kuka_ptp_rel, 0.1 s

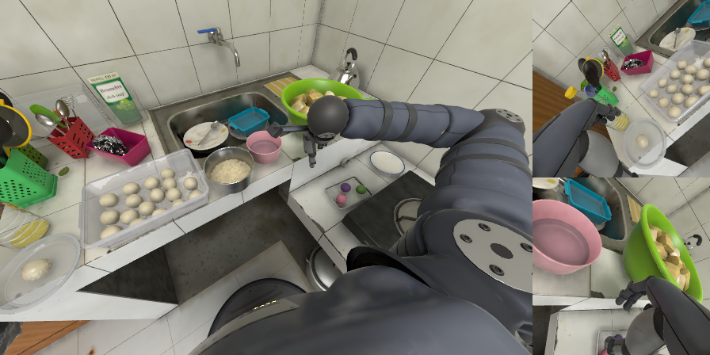R joints 81 70 -76 138 56 -105 84, 415 -311 247, -11 -15 -98, 90 -44 -3, 48, tips 15 15 124, 24 78 125, 6 78 125, -10 40 67, -22 39 60. L joints 22 81 34 136 98 -109 43, 322 352 423, 0 0 -100, -100 0 0, 96, tips 15 12 123, 21 -106 124, 4 -106 125, -13 -107 122, -28 -104 102. Torso joints 509. Head -24 52. Camera 119 -31 633, 56 -25 -79, -41 -91 0

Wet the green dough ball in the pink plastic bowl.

R: PTP_REL {A1 -1.78, A2 3.69, A3 -0.67, A4 0.40, A5 -1.65, A6 2.10, A7 -0.74}
R: GRIP(48.4)
